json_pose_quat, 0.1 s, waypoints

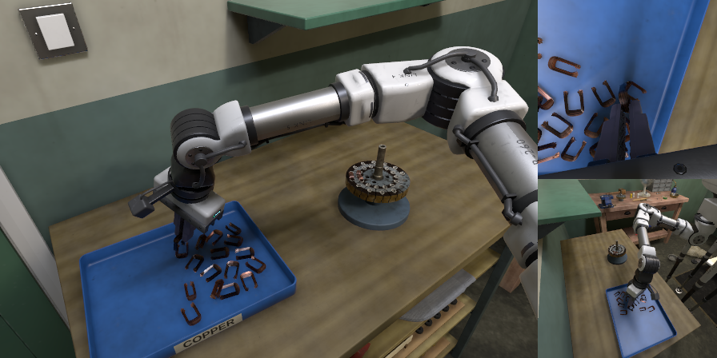R 687 333 88, 25 23 -94, 68 64 34, 7. Base. Camera 202 284 522, 79 -18 -58, -26 -97 -5
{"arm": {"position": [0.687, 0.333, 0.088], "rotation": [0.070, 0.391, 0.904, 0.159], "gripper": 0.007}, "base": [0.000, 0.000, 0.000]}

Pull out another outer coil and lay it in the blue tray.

{"arm": {"position": [0.685, 0.355, 0.051], "rotation": [0.078, 0.390, 0.900, 0.177], "gripper": 0.000}}
